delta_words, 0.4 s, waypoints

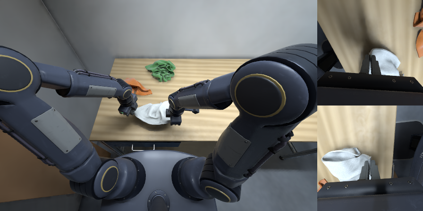R 79 604 290, -1 100 8, 0 8 -100, 5. L -153 604 341, 0 100 7, 35 -7 93, 5. Base. Head 0 57. Camera 1500, 0 84 54, 100 0 0

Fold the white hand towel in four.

R right 2 up 68 away 27 tipaway 0 close 5 L left 12 up 68 away 2 ccw 10 tipright 1 close 5 B500500500
